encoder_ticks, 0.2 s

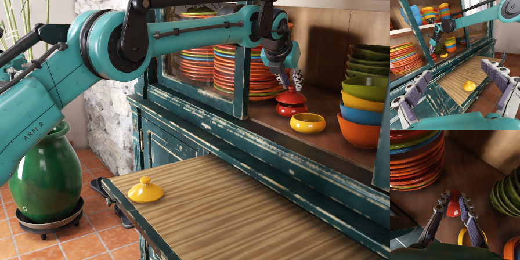R joints -17 62 89 11 43 165, 909 122 205, 66 33 -68, 46 -89 0, 23. L joints 66 -4 145 86 105 88, 336 254 274, 77 -63 -7, -64 -77 -1, 116. Torso joints 87. Camera 130 -671 457, 48 81 -34, 86 -51 0
1857,2755,3061,2173,2542,3924,23,2796,1999,3702,3025,3244,3051,116,87

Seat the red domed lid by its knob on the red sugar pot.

1856,2776,3062,2174,2538,3924,0,2796,2000,3703,3025,3245,3052,116,87
